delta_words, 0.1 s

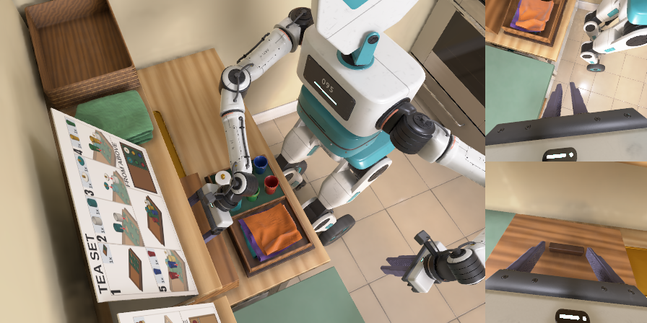R -150 1106 385, -69 67 -28, -38 0 93, 105. L 439 1078 279, -28 93 24, 66 0 75, 20. Base. Camera 1230, 2 87 49, 100 -3 0

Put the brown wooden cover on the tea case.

R left 8 down 6 near 3 tipaway 0 B500500500
